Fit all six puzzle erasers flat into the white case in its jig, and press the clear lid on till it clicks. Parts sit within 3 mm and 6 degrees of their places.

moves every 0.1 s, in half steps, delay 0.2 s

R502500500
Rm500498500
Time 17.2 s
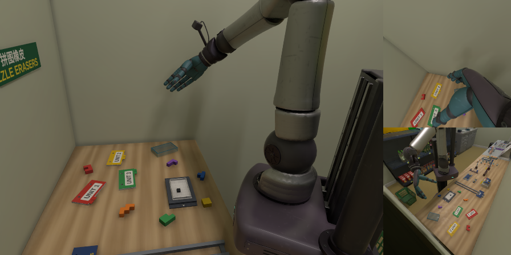C524 R482548463432559456470533590096t515488623i521606624m504606625r487607622l472604602e554478384

Ri498500500m500481499r500489501l500498501
Ri496500500m500456485r500458494l502476507
Ri495500500m502444462r502436467l506446496
Ri496500500m502457456r503447447l507438468
Rm502480467r502475452l504460454
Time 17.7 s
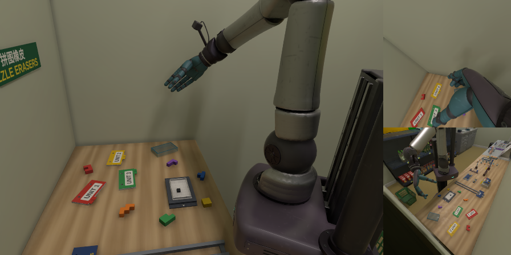C524 R482548463432559456470533590081t515488623i518606624m504563611r488565615l474579609e554478384

Rl502486464
Rm500498493r500500493
Rm500500495r500500498l501500497
Rl501500498 B497498500
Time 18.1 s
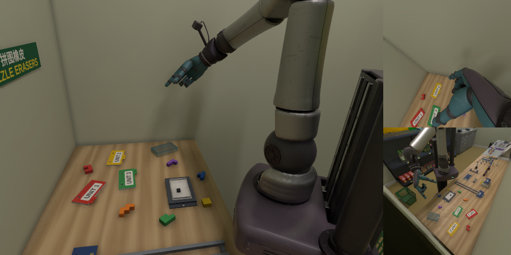C524 R482548463432559456470533590071t515488623i515605624m506543578r490540568l478538564e554478384

Rr500500499l501500498 B490494500
B480487500
Rl500500498 B469481500
B460475500
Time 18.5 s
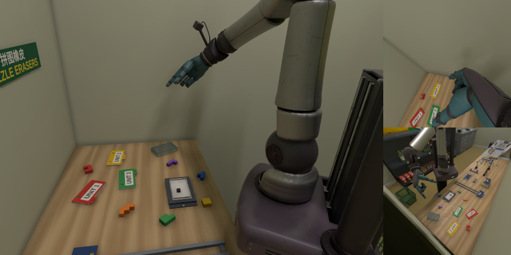C524 R485548464432559456470533590072t515488623i515605624m506544574r490540566l479538562e559478385

B452471500
Rl500501499 B447467500
B444465500
B442464500
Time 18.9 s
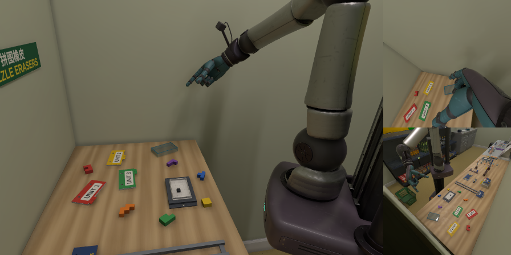C524 R508548468432559456470533590072t515488623i515605624m506544574r490540566l479538560e581478388

B442464500
B445466500
B449468500
B455472500
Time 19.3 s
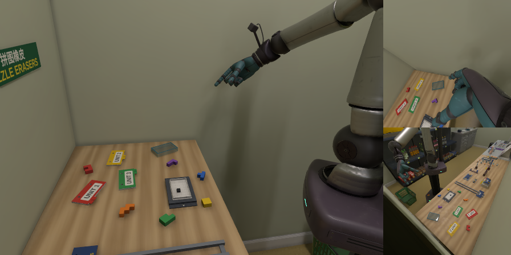C524 R536548473432559456470533590072t515488623i515605624m506544574r490540566l478539560e608478393

B463477500
B472483500
B482489500
B492495500
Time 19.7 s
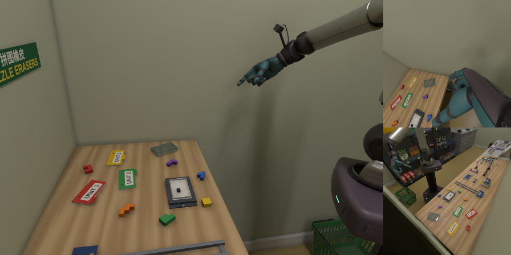C524 R556548476432558456470533590072t515488623i515605624m506544574r490540566l478539560e627478397

hold
hold
hold
R502498500
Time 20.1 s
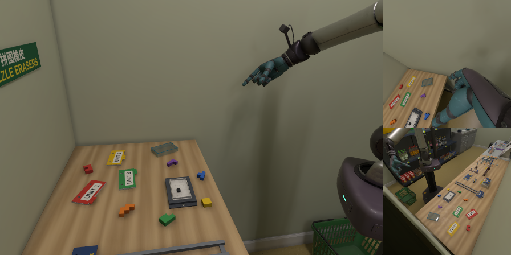C524 R557548477432559456470533590072t515488623i515605624m506544574r490540566l478539560e630478397

hold
hold
hold
hold
R498502498498500498500
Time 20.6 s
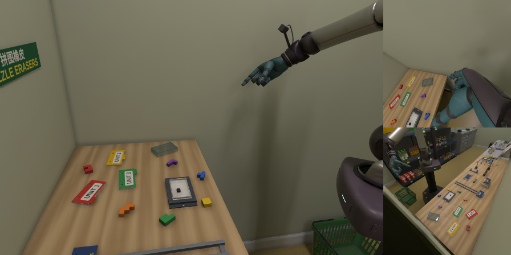C524 R557548477432559456470533590072t515488623i515605624m506544574r490540566l478539560e630478397

R491506495494500497500
R481512492489498493500
R470518487485498492500
R462524484480498486500
R453530479476500483500e467506526
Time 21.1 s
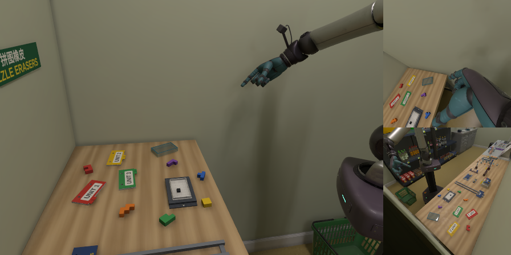C524 R555549476434559453470537588072t515488623i515605624m506544574r490540566l478539560e628478399

R445538474473502477500e455508529
R436546469472504471500e445512529
R432552466472506465500e439514527
R427556462475508459500e430518524
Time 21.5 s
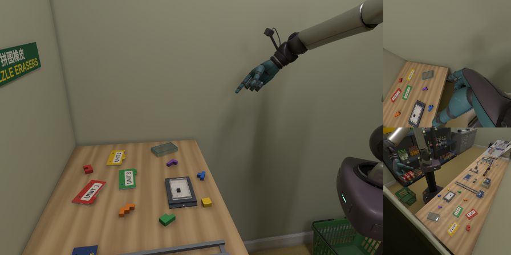C524 R548554472439558446475551582072t515488623i515605624m506544574r490540566l478539560e622479403

R425560459480512454500e421520517
R422562455486514449500e412524508
R422562453494518446500e407528497
R420560451504522445500e402532485
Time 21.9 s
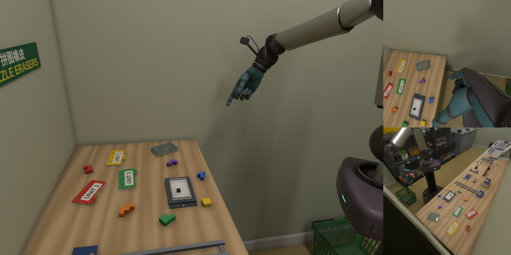C524 R536564466451563440492566575072t515488623i515605624m506544574r490540566l478539560e610482407

R420556449514526446500e400536471
R420548449522528451500
R417538447533530456500
R417526445542530463500
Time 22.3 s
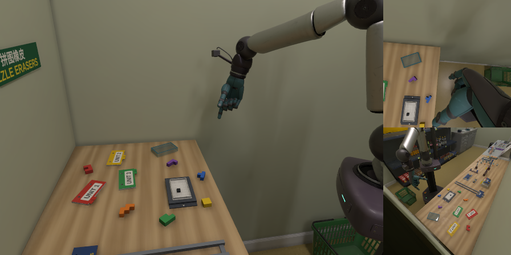C524 R524574458465577446521562575072t515488623i515605624m506544574r490540566l478539560e595488403

R417516443549528472500
R416504439554526482500
R418494437555522489500e440546418
R422484435556520495500e452544419
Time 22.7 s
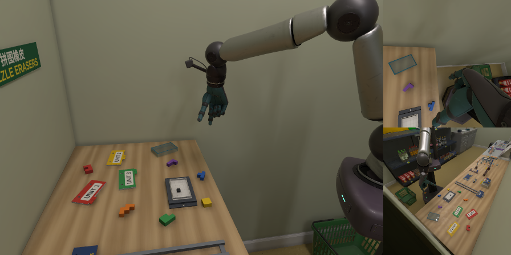C524 R510579451476592470544538581072t515488623i515605624m506544574r490540566l478539560e581495392

R428478434553516504500
R434474435549514508500
R442472438544510511500
R451472445538506512500e483530442
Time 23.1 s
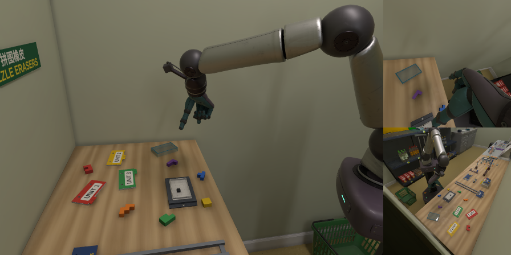C524 R497577441477597502554511583072t515488623i515605624m506544574r490540566l478539560e574502379

R462476454530504513500e491522455
R476482465521502510500e494516468
R485488478513502507500
hold
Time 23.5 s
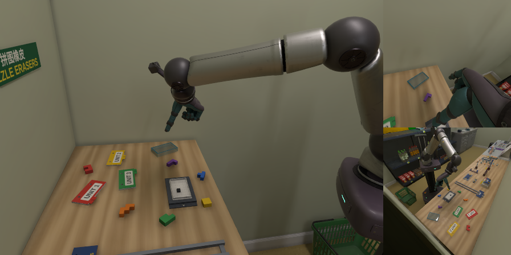C524 R489573433471593523557497582072t515488623i515605624m506544574r490540566l478539560e572506370

hold
hold
hold
hold
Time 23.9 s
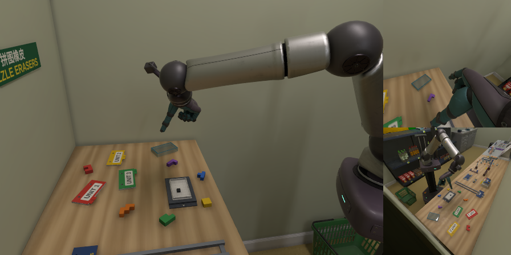C524 R487572431470591527558495582072t515488623i515605624m506544574r490540566l478539560e572507369

hold
R504496502
hold
hold
R504498502
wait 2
R504500502
R502508502e500510500
R502522502e500524500
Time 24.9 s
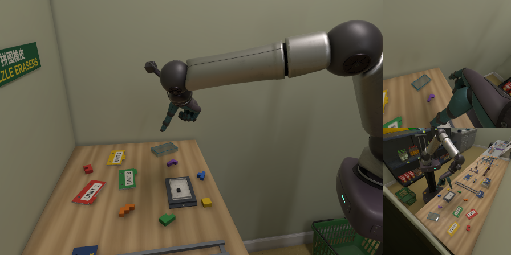C524 R488572431470591527558495582072t515488623i515605624m506544574r490540566l478539560e572506369

R502540502e498540500
R502556500e498550498
R504560500e498554498
R504558500e498554498
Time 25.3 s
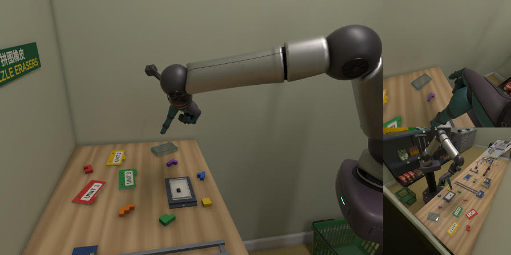C524 R488576431470591527558495582072t515488623i515605624m506544574r490540566l478539560e572511369

R504550502e500552500
R502548502e500552500
R502550502e500552500
R502548502e500552500
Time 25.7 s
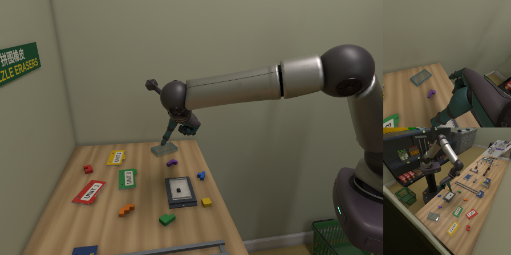C524 R488586431470591527558495582072t515488623i515605624m506544574r490540566l478539560e572520369

R502548502e500552500
R502548502e500552500
R502548502e500552500
R502548502e500552500
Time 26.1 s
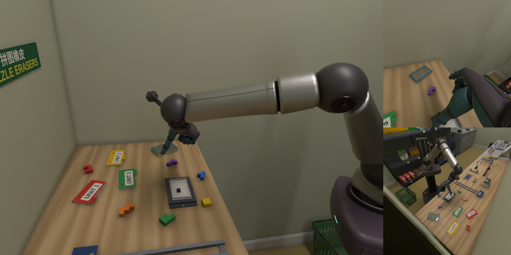C524 R488594431470591527558495582072t515488623i515605624m506544574r490540566l478539560e572528369

R502548502e500552500
R504540500e502550502
R504526500e504538502
hold
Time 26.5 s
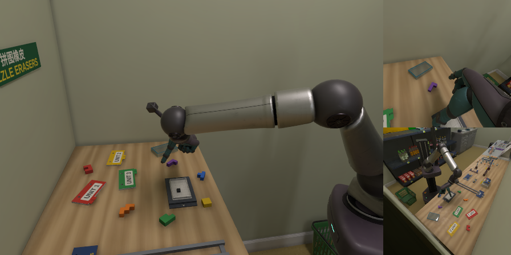C524 R488602431470591527558495582072t515488623i515605624m506544574r490540566l478539560e572536369

hold
R502500502
hold
hold
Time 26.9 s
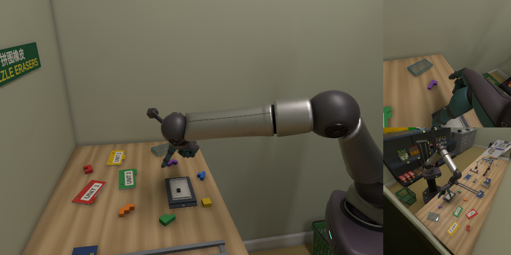C524 R488604431470591527558495582072t515488623i515605624m506544574r490540566l478539560e572539369

R500508514t500508501i500487501
R496518531500500502500t500512501i500483499
R492530555t500513501i500485496
R489538574t500511498i500486485
R487540582t500511492i500490485
R487542578t501514483i500496492
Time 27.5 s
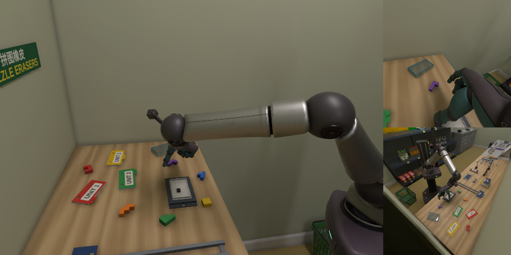C524 R487608436469591527558495581050t515500624i515587622m506544574r490540566l478539560e569541372

R491542561t501510488i500501500
R495542543t499506500i501493497m500500499r500501498l500500499
R499530522t499498501i501498496m501500500r500501500
R501516510t499500499i500499500
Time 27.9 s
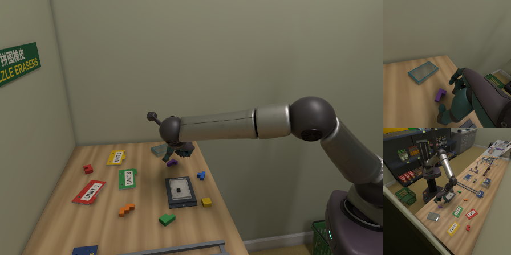C524 R484615448469591527558495582032t516515610i515581612m506544574r490540566l478539560e564546377

Rt500500493i499503499m500500501r500500501l501500500
Rt500501495
Rt500500496i500500498
hold
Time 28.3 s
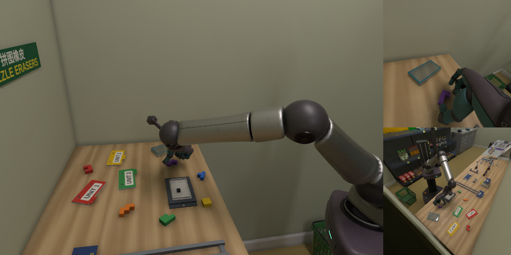C524 R484618450469591527558495582030t516515608i516578608m506544574r490541566l479539559e563547377

R498504504t500500499
R493512507
R491522509500502500500
R493530507
R498530504
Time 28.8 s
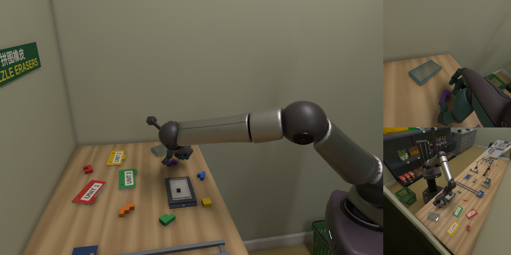C524 R483619451469591527558495581030t516515607i516578608m506544574r490541566l479539559e562548378

R500526502
R502518502
hold
hold
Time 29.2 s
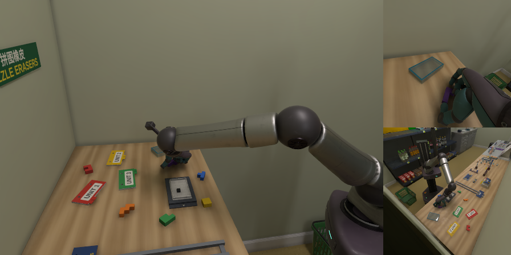C524 R482624451470591528558495581030t516515607i516578608m506544574r490541566l479539559e560551378

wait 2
Rt501505499i501495500
hold
Ri501495500
Rt500504500i500495500
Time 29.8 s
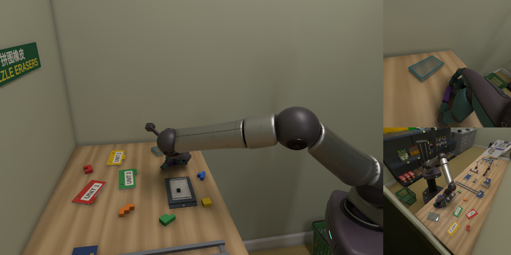C524 R482624451469591528558495581027t516518607i516576608m506544574r490541566l479539559e560551378

Rt500503500i500495500
Rt500501500i500498500
Ri500498499m500500499r500500499
Rt500503499i501495498m500500497r500500497l500500498
Rt500506498i501493497
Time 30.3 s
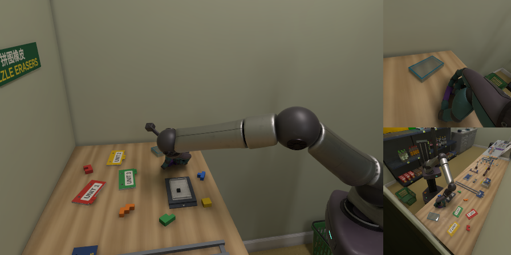C524 R482624451469591528558495581021t516521606i517571608m506544574r490541566l479539559e560551378

Rm500500497r500500497l501500497
R504490500t501508498i502491498m500500497r500500497
R504472500m500500497l501501498
R503456494500494500500m500500497r500500497l500500498
R504450483500488500500m500500497l500500498
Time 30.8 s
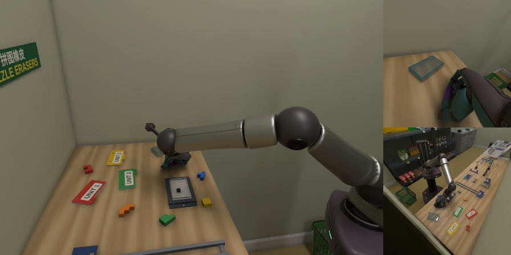C524 R482624451469591528558495581020t517521607i517570608m506544570r490540562l479539556e561550378

R508454467500476500500
R510460448500466502500m500500497r500501497l500501498
R513470436500458502500
R512478428500452502500m500500497l500501498
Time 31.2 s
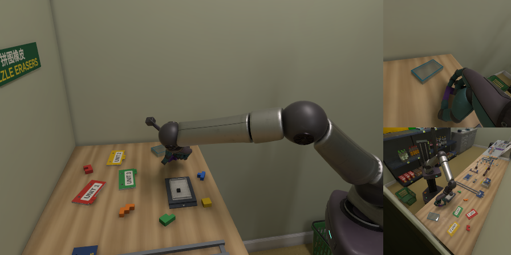C524 R483617448467591525552495585020t517522607i518570608m506544567r490540560l479540554e566544375

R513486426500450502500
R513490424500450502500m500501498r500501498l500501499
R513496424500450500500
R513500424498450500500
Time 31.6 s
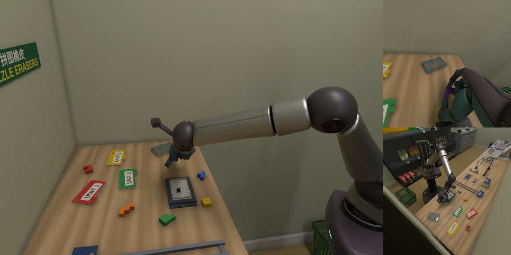C524 R484613436461591516528495596020t517522607i518570608m506544564r490541557l478541552e577534370

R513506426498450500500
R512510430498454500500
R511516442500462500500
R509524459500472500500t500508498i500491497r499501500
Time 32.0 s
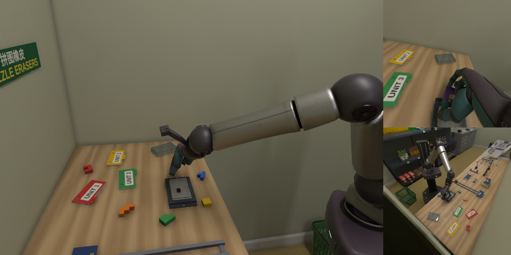C524 R486614423458591504500496600021t517522607i518570608m506545563r490542556l478541551e585528369

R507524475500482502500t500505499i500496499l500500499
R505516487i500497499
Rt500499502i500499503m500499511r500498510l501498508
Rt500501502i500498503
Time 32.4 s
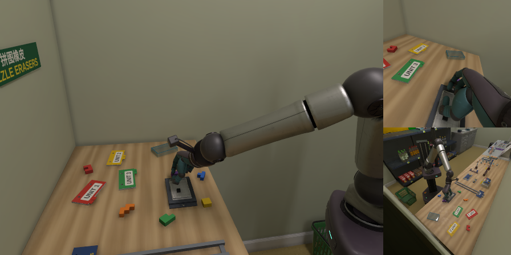C524 R487617416458591498484495599006t517531604i519560605m506545563r490543556l478542551e587527367

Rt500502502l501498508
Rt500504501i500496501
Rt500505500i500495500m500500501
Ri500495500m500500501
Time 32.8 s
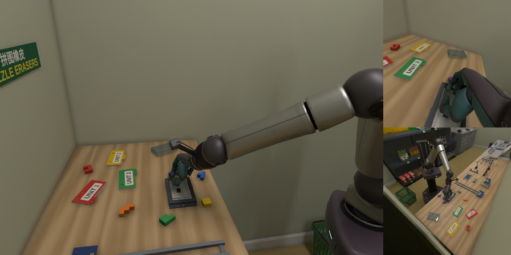C524 R487618416457590497484495599003t517533606i519558608m506543573r490541566l479539559e587527367

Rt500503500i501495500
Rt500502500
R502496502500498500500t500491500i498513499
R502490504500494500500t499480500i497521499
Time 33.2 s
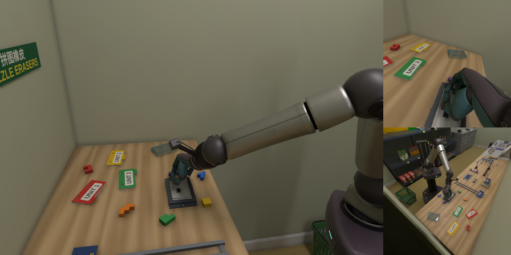C524 R487618416457590497484495599000t517537607i519553608m506543574r490541566l479539560e587527367

R503484506500488500500t498481500i497525499
R503484512500476502500t498486501
R504486516500466502500t499494500
R504490520498458502500t500497500
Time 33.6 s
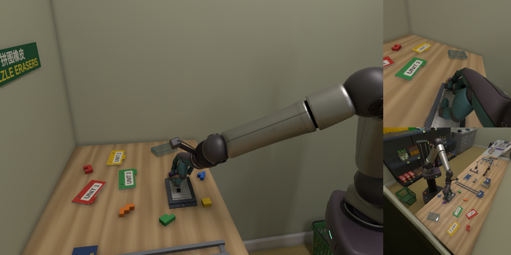C524 R487616416458590496480495598024t516520607i516574608m506544574r490541566l479539560e589525369

R505492524498454500500
R505494524498450500500
R503492522502450500500
R503492522505450495500
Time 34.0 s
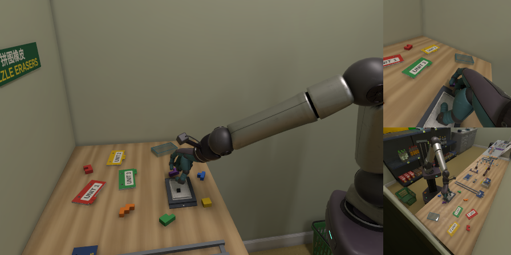C524 R487615419460590485458496591030t516516607i516579607m506544574r490541566l479539560e592521381

R502492520509452491500
R500492520513454486500
R500490518516456484500
R500492516518456484500
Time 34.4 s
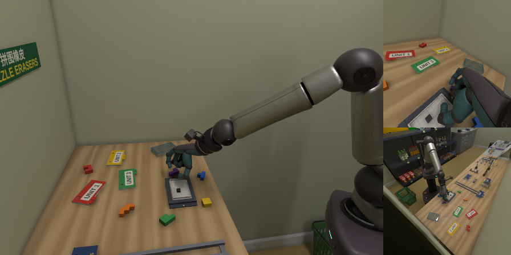C524 R487615422468592478435495576030t516516607i516579607m506544574r490541566l479539560e595519398

R502494514522458483500
R501496512524458483500
R501498512526460485500
R501498512526460485500
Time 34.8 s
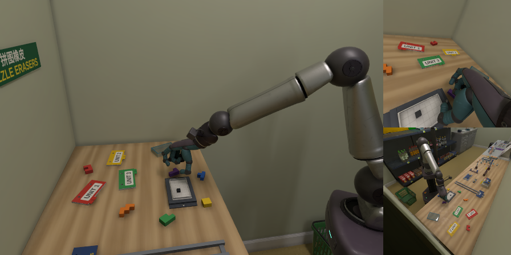C524 R488614424482597482418495557030t516516607i516579607m506544574r490541566l479539560e597521409

R501498512525458487500
R501498512523456491500
R502498516519454494500
R504500518516454496500
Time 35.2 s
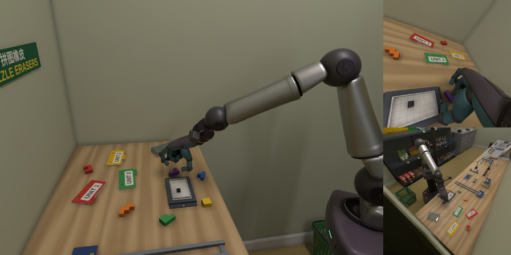C524 R488614426493600494407495536030t516516607i516579607m506544574r490541566l479539560e597523416

R504502518508452497500
R504500520498452500500e521550612
R504500520488452501500e523566628
R505498522478454501500
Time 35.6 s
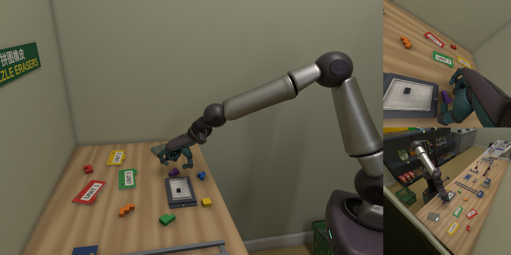C524 R488614429496600501401496511030t516516607i516579607m506544574r490541566l479539560e599527428

R503498522472458499500
R503498522468462498500
R502500520463464496500
R502502518463466492500
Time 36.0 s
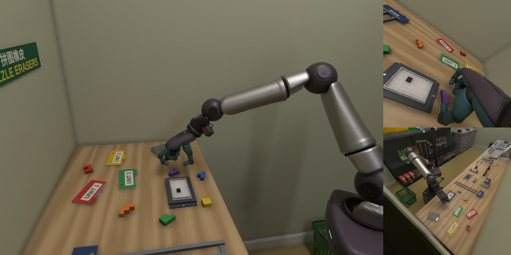C524 R489615432498599489401496486030t516516607i516579607m506544574r490541566l479539560e601541448

R500504518463466490500
R500504518464466488500
R500506516466464488500
R500508514470464487500
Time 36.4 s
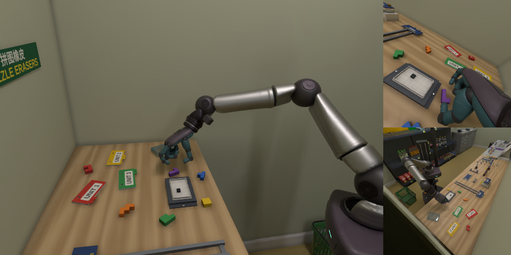C524 R489615435506595469405496468030t516516607i516579607m506544574r490541566l479539560e597557458

R499512512477468489500
R501516508485474492500
R503516506491482495500
hold
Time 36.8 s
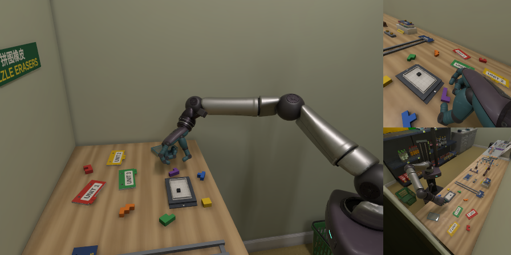C524 R489616437519588457413495451030t516516607i516579607m506544574r490541566l479539560e587569458

hold
hold
R502500498
hold
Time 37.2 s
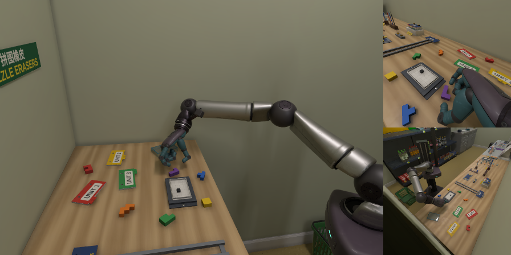C524 R489618437523587456416495446030t516516607i516579607m506544574r490541566l479539560e585572457

hold
hold
hold
R500498498
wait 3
R499504492
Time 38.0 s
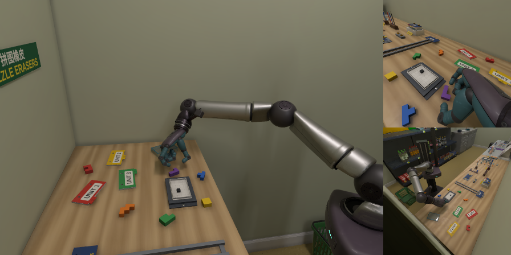C524 R489618437523587456416495446030t516516607i516579607m506544574r490541566l479539560e584572457

R494508485
R489514477
R487516477500498500500
R492522483
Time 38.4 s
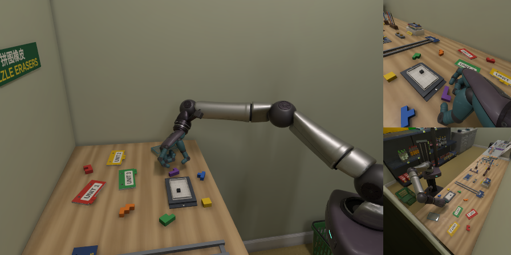C524 R488619435523587456416495446030t516516607i516579607m506544574r490541566l479539560e584572457

R495526491
R500526496500500500500
R502522498
R502514498
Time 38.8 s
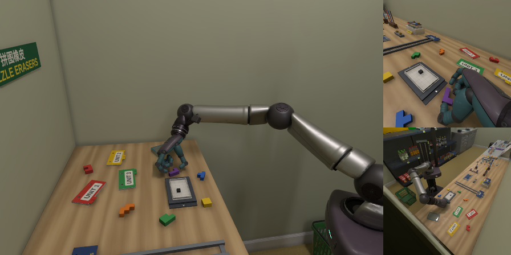C524 R487623433524587456416496446030t516516607i516579607m506544574r490541566l479539560e582574456

R502508500
R502502500
hold
hold
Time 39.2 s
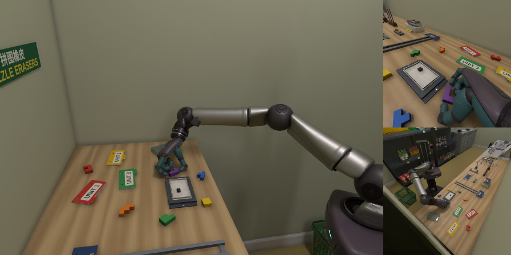C524 R487625433524586456416496446030t516516607i516579607m506544574r490541566l479539560e582575457

Rt500504499i500495500
Rt500505499
Rt501505499
Rt501504500i501495500
Ri501495500
hold
